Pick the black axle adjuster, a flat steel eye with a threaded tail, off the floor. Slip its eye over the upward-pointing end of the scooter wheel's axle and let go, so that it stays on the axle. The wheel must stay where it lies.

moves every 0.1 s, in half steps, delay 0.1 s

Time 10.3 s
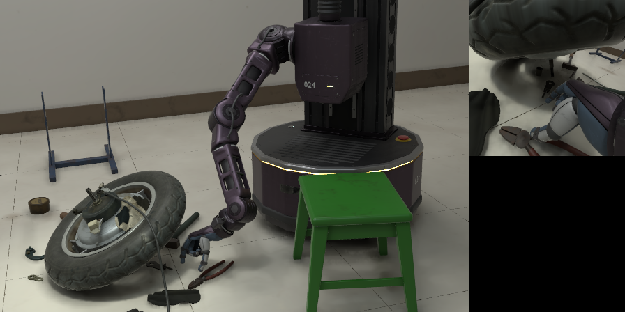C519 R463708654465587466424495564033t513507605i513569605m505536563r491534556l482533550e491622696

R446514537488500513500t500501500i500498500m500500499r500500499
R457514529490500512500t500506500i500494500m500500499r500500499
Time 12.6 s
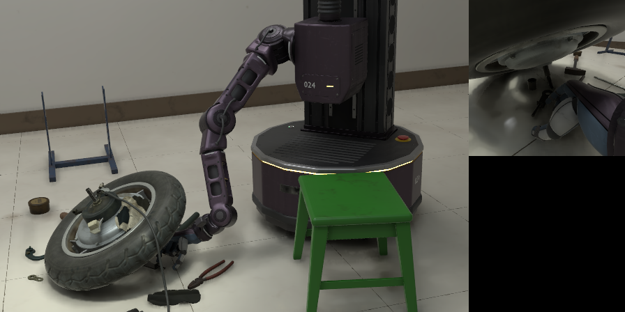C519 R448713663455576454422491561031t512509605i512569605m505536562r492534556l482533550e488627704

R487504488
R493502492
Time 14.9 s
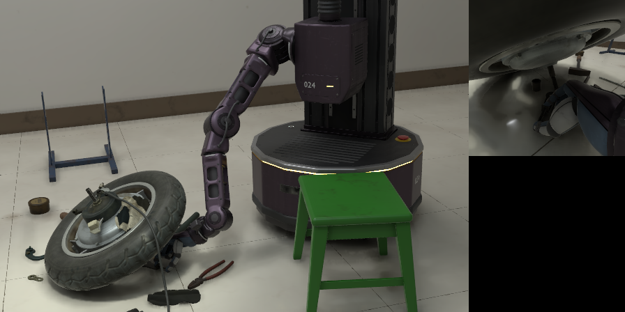C519 R445713661455576453422491561018t513516605i513558606m505536559r492534553l482533547e490628704

Ri501492498m500500498r500500498l500500498
hold
hold
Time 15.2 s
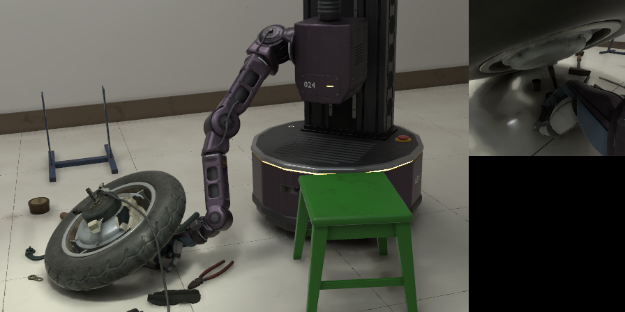C519 R445713661455576453422491561018t513516605i513558606m505536557r492534551l482533546e490628704

R514490497499496498500m500501499r500501499l500501499
R531480493499492496500
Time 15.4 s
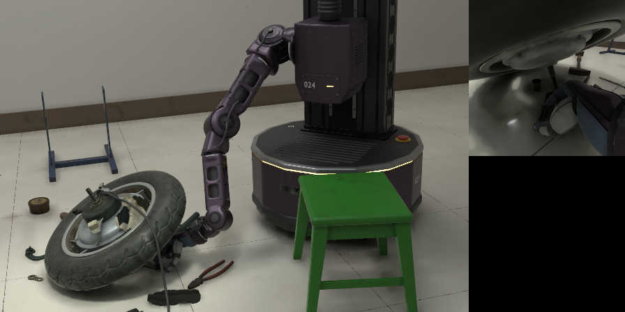C519 R446713661455576453421491561018t513516605i513558606m505536556r492534550l482533545e490628704

R554468484500484494500
R570462476499478492500
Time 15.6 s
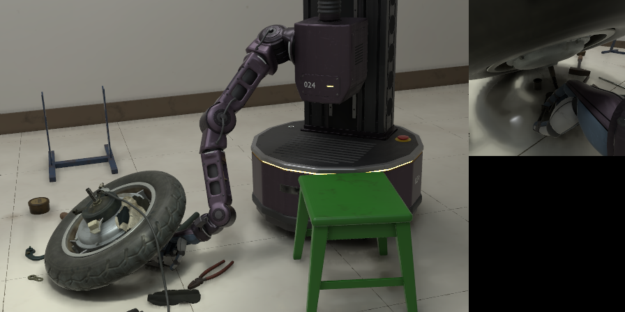C519 R450711660458577451419493558018t513516605i513558606m505537556r492534550l482534545e487625703

R583454469500472487500t501509498r500501499
R587450465499466485500t501510498i501490498m500500499l500500499
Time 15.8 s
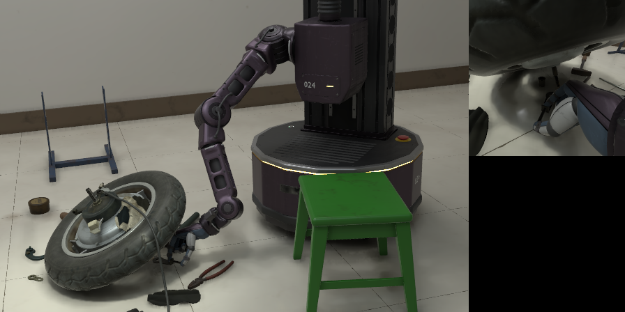C519 R458707657465578448414496551019t513516605i513558606m505537556r492534550l482534545e484621702

R586444462499464485500t501512498i501489497m500500498r500501498l500501499
R582440461499462485500t501513498i502487497
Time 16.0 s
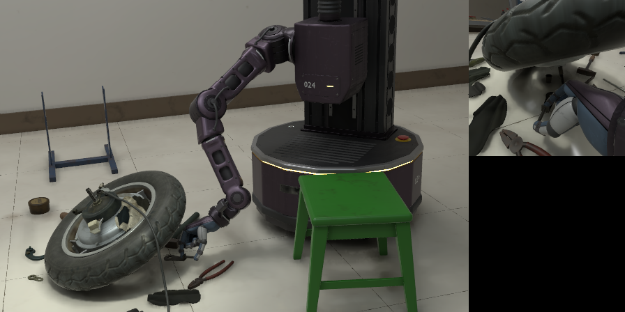C519 R469700653479580443407502538018t514517605i512558606m506537555r492535549l482534544e480612700

R574430458498462484500t501514497i502486496l500501499
R563422457498462484500t501516497i502484496m500501499r500501499
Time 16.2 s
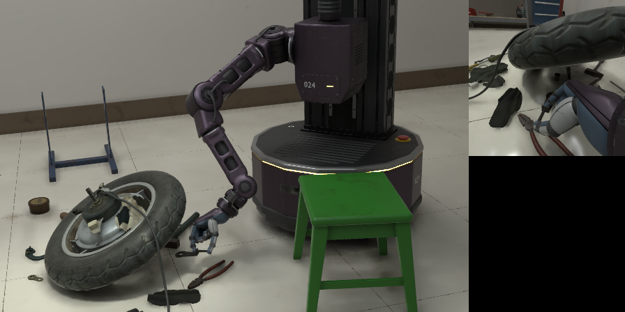C519 R475696650488580442404506528018t514517605i512558606m506537554r492536548l482535544e479609699

R549408459498464484500
R533400462499466485500e461424521
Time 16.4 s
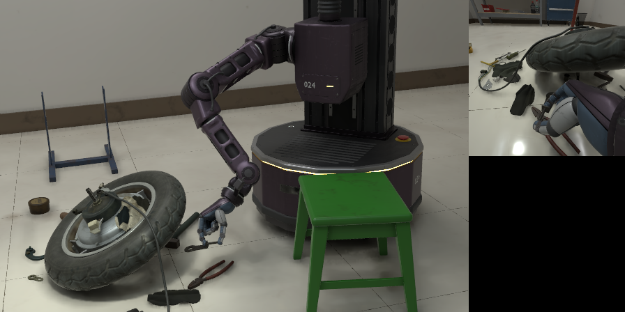C519 R482687645500580440402512515018t514517605i512557606m506538553r492536548l481535543e476602699

R513392467499466485500e448436549
R494388477499468485500e440446574
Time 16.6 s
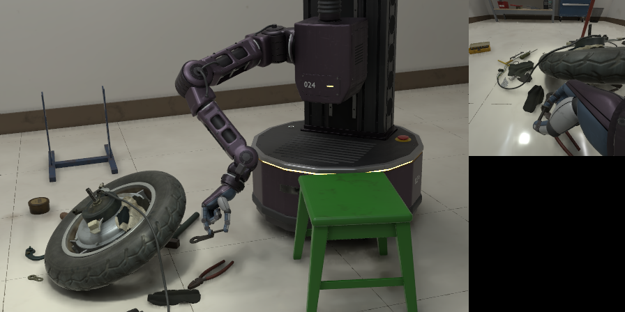C519 R485677641511580441401517504018t514517605i512558606m506538553r492536547l481535543e473594700

R471388490498472488500e440442586
R454394502498474490500e451446586
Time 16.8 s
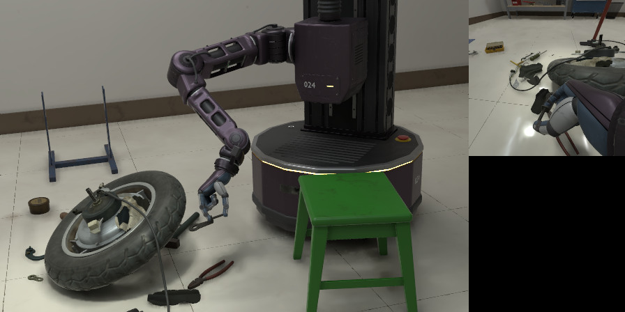C519 R483663639524578443403522491018t514517605i512558606m506538553r492536547l481535543e464586711

R440404516498476490500
R427412527499480492500e462462606
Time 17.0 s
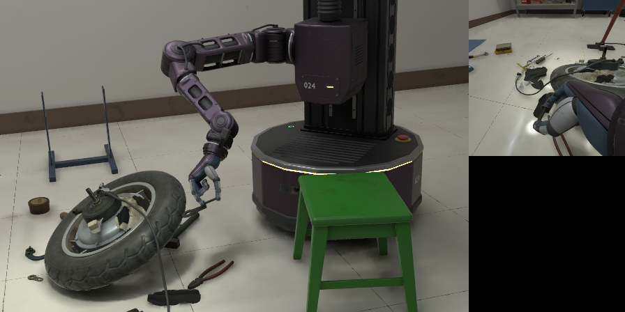C519 R479655640529578444404525484018t514517605i512558606m506538553r492536547l481535543e461583716

R418428539499482492500e470474609
R411440548500484494500e480478601
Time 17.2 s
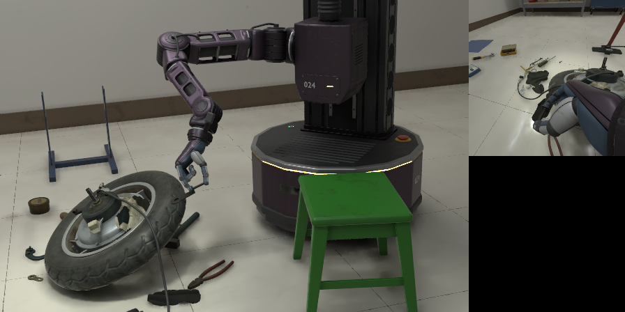C519 R472646643535576446406528478018t514517605i512558606m506538553r492536547l481535543e457578726

R409452555499486496500e487486599
R407466560499490496500e494494592
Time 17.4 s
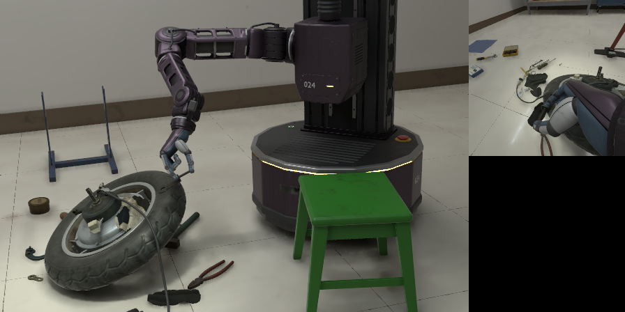C519 R460640650541575448409530472018t514517605i512558606m506538553r492536547l481535543e455575742

R404478563499492496500t500513497i502486496e498508580
R403486566501492497500t500508498i502491497e501514572
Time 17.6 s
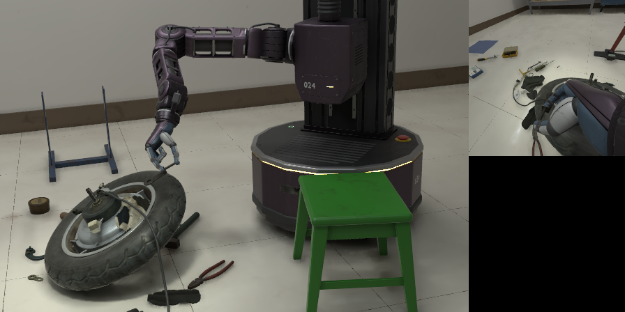C519 R453638655543574449410531470018t514517605i512558606m506538553r492536547l481535543e454575746

R403498566502492499500t500507499i501492498e503518561
R404504563500494500500m500499501r500499501l501499501e505512543
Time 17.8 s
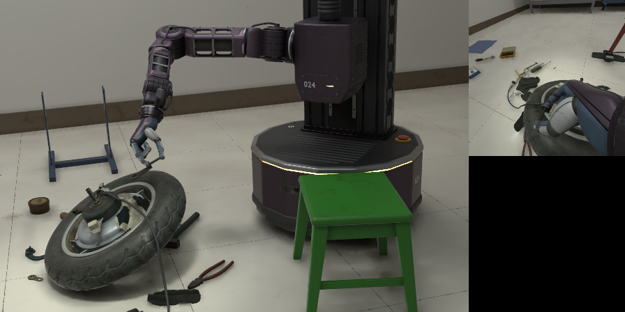C519 R441637663545574450411532467019t514516605i512557605m506538553r492536547l481535543e455577757

R403510561500496500500
R405512559m500499502
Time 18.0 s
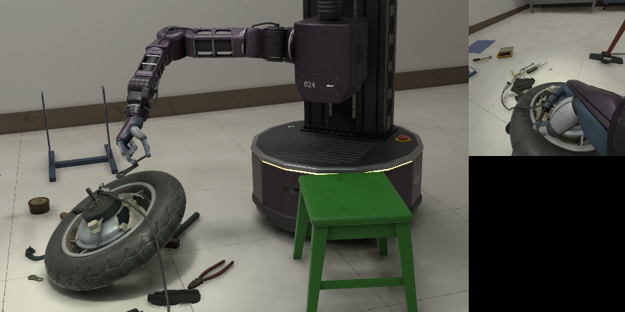C519 R433637668546574450412532466019t514516605i512558605m506538553r492536548l482535543e455578759

R414514549500498500500
R427514540
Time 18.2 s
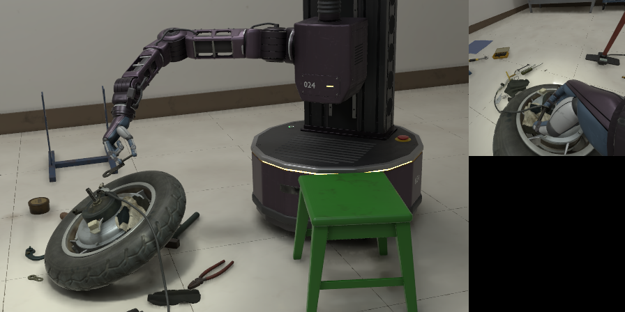C519 R423639674547573451412533466018t514516605i512558605m506537554r492535548l482534544e455579760

R446510526
R461508516
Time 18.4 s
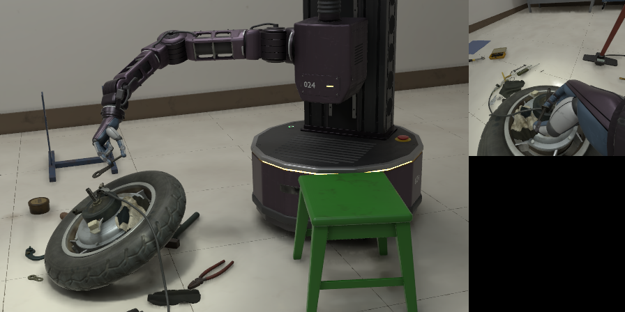C519 R416640678547573451412533465018t514516605i512558605m506537555r492535548l482534544e455581760

R481504507
R494500502
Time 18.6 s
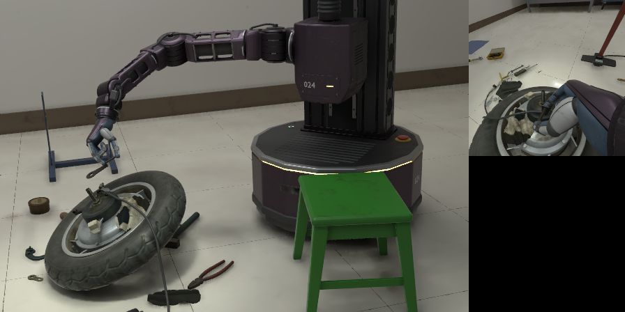C519 R413641679547573451412533465018t514516605i512558605m506537555r492535548l482534544e455582759

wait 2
Rl501499501
hold
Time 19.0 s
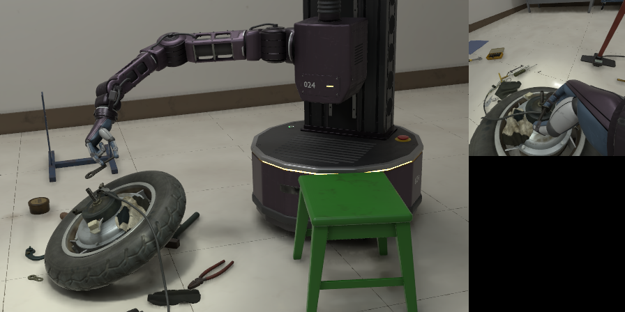C519 R413641679547573451412533465018t514516605i512558605m506537555r492535548l482534544e455583758

hold
Rl500499501
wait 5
R500502489
R499504479502498499500
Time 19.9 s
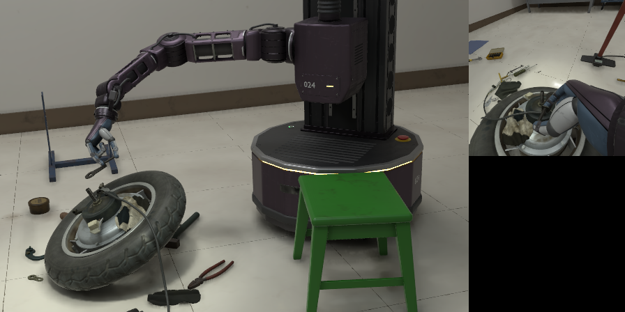C519 R413641679547573451412533465018t514516605i512558605m506537555r492535549l482533545e455583758

R497508469
R496510465502500499500
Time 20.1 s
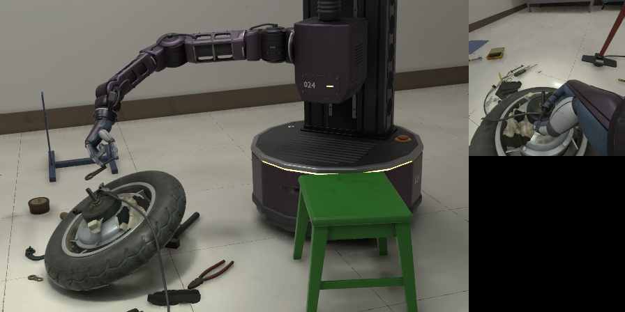C519 R412642676547574452413533465018t514516605i512558605m506537555r492535549l482533545e454583754

R495512463501500497500
R496510467501500497500
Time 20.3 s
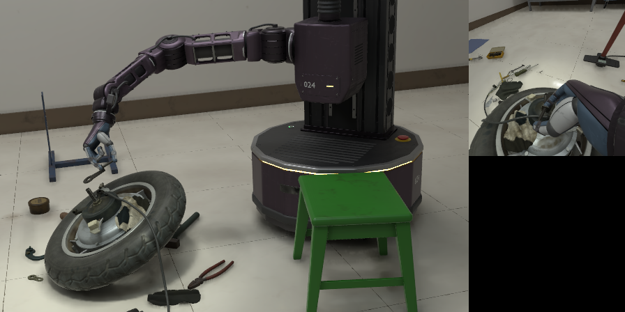C519 R412643674548574452413534465018t514516605i512558605m506537555r492535549l482533545e454584752

R497510475502500499500
R501508485502500499500
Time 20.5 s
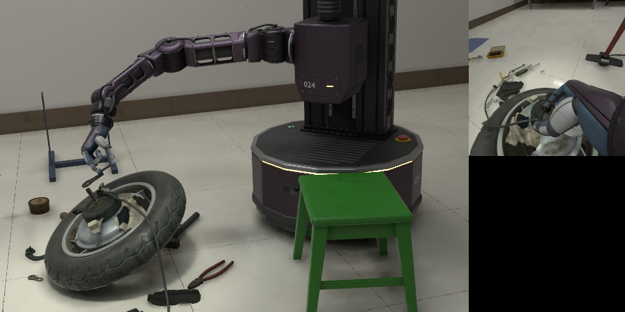C519 R412644670549573453413535465018t514516605i512558605m506537555r492535549l482533545e454585747

R502504493
hold
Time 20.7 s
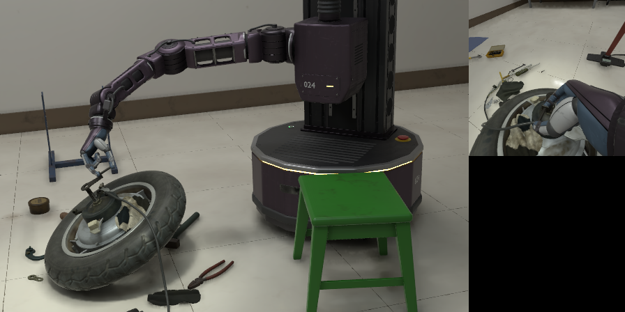C519 R411645668549573453413536465018t514516605i512558605m506537555r492535549l482533545e454586745

R500498500
hold
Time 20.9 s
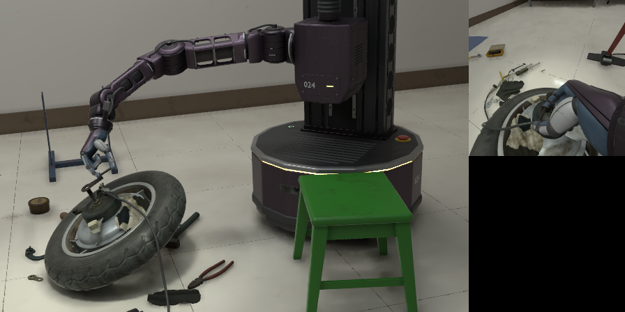C519 R411646668549573453413536465018t514516605i512558605m506537555r492535549l482533545e454586744

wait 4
R501500502
hold
R503500501
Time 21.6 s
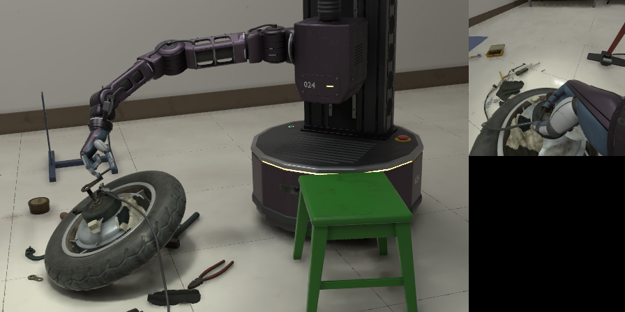C519 R411646668549573453413536465018t514516605i512558605m506537555r492535549l482533545e454586744

R503502501
R505504502
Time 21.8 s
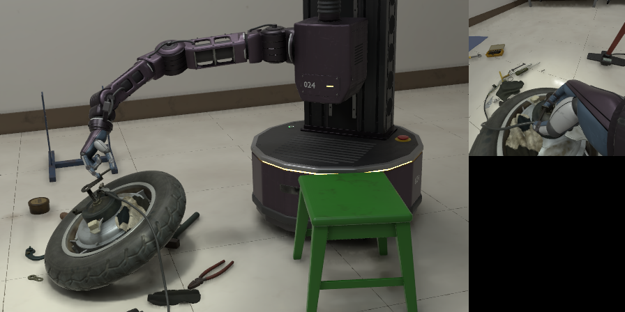C519 R411646668549573453413536465018t514516605i512558605m506537555r492535549l482533545e454586744

R505506502
R505504502
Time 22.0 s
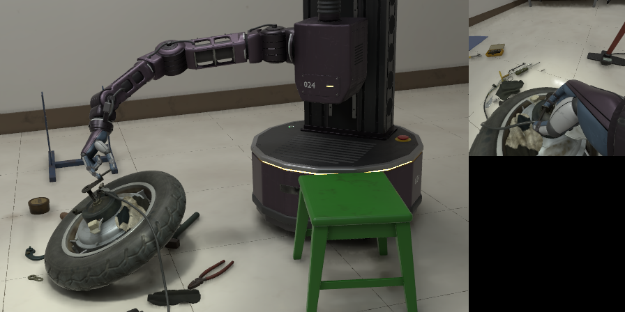C519 R412647668549573453413536465018t514516605i512558605m506537555r492535549l482533545e454586745

R503502501
hold
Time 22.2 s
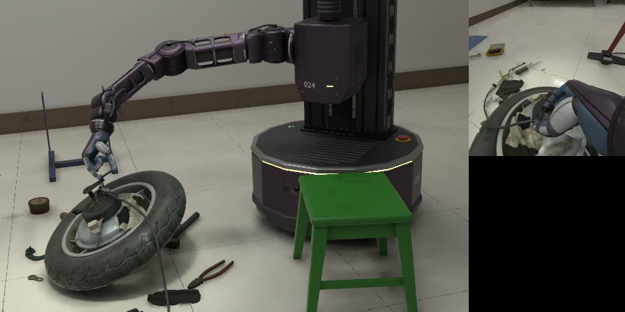C519 R412647669549573453413536465018t514516605i512558605m506537555r492535549l482533545e454587745

hold
hold
R505510502
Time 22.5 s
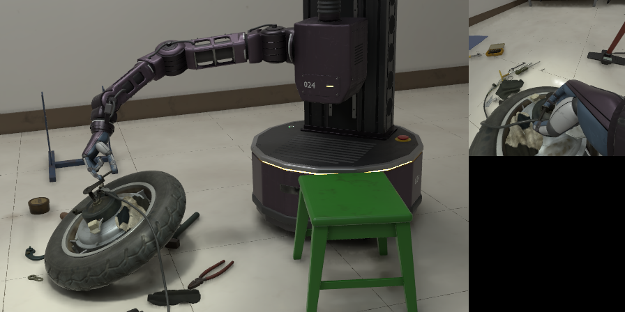C519 R412648669549573453413536465018t514516605i512558605m506537555r492535549l482533545e454587745

R510522505
R515530507
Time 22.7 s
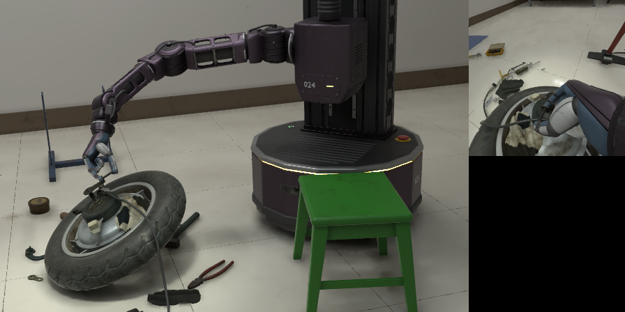C519 R413649669549573453413536465018t514516605i512558605m506537555r492535549l482533545e454587745

R515528507
R513524506
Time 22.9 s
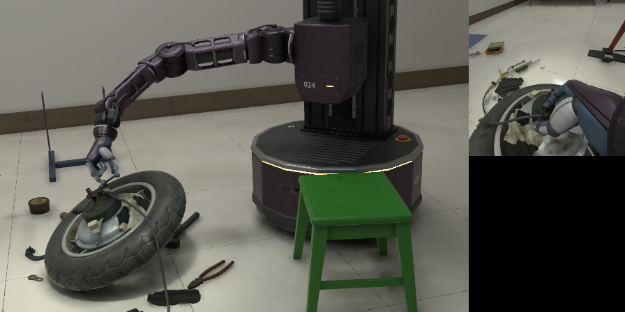C519 R414652670549573453413536465018t514516605i512558605m506537555r492535549l482533545e455588746

R510516505
R507508502
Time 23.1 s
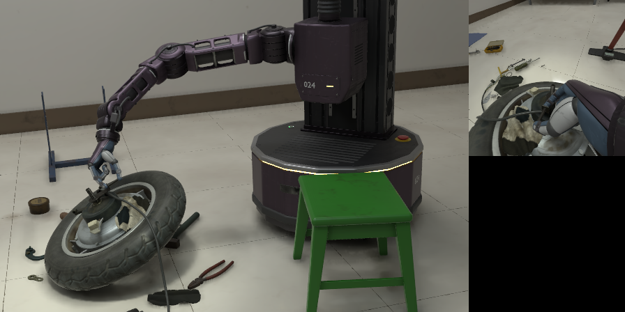C519 R415655670549573453413536465018t514516605i512558605m506537555r492535549l482533545e455589747

hold
hold
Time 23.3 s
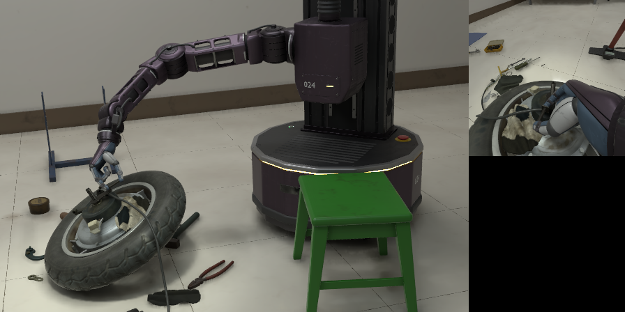C519 R416656670549573453413536465018t514516605i512558605m506537555r492535549l482533545e455589747

hold
Rt500504499i501496499
Rt499500500i500499500
Rt500498500i500502500
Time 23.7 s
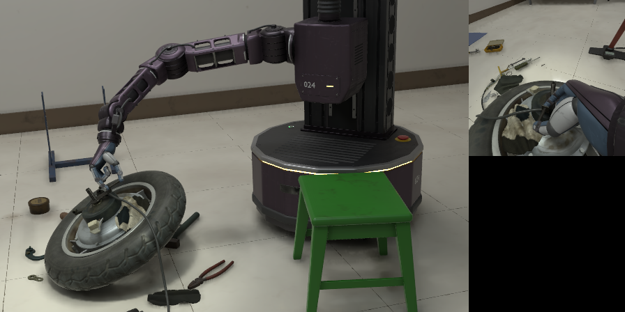C519 R416656670549573453413536465019t514516605i512558605m506537555r492535549l482533545e455589747

Rt500496500i500504500
Rt500490500i500512500m500500502r500500501l500500501
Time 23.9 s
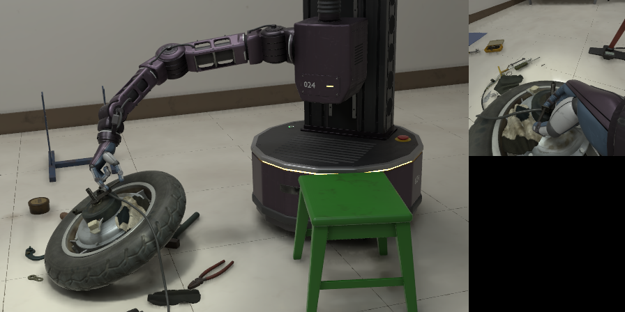C519 R416655670549573453413536465021t513515605i512559606m506537555r492535549l482533545e455589747

Ri500512500m500499504r500499504l500500503
Rt499495500i500508500m500500505
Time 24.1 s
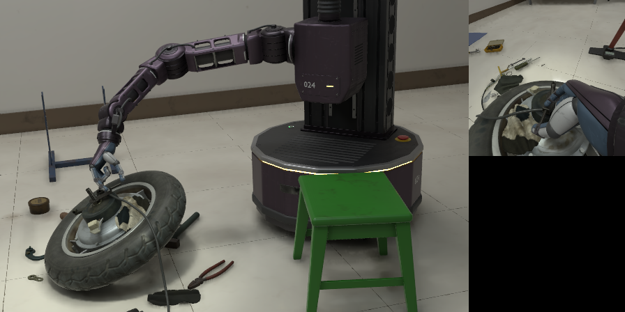C519 R416655670549573453413536465029t513510605i512566606m506537556r492535549l482533546e455589747

Rt499500500m500500505
R500490500r500500502l500500501
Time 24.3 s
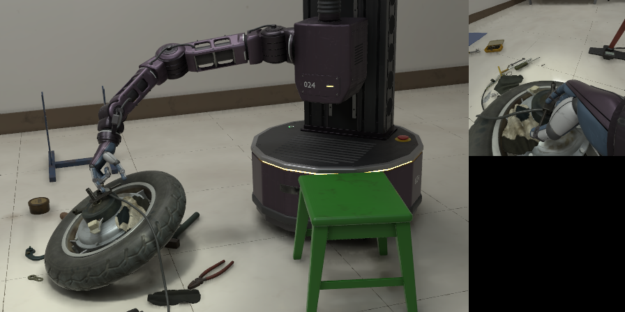C519 R416655670549573453413536465034t513507605i512571606m506536559r492534552l482533548e455589747

R495478498l500500501
R498460501m500500501r500500502l500500501e498474507
